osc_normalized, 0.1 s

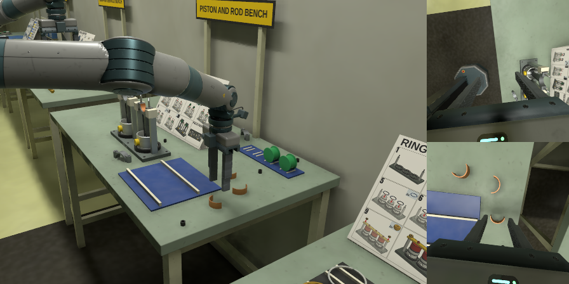R 732 -368 77, 0 0 -100, -5 -100 0, 59. L 501 379 329, 0 0 -100, 100 3 0, 100. Base. Camera 170 -1161 604, 52 76 -38, 83 -56 1

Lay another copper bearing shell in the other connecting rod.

[0.000, 0.000, -0.059, 0.000, 0.000, -0.008, 0.03, 0.000, 0.000, 0.000, 0.000, 0.000, 0.000, -0.56, 0.000, 0.000, 0.000]
